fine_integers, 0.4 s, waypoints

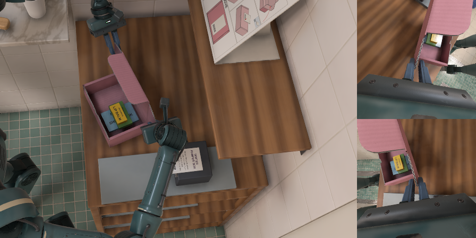R 545 -133 911, 15 54 -83, 96 -27 0, 11. L 594 156 913, -6 -57 -82, -100 10 0, 12. Base. Camera 176 -526 2156, 32 27 -91, 80 -59 11
54514,-13309,91134,-21557,-16315,-6673,1099,59397,15624,91315,17731,-19476,5524,1215,0,0,0

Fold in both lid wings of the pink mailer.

54527,-13337,91127,-21558,-16317,-6681,118,59402,15611,91317,17745,-19469,5533,453,-10,9,-2
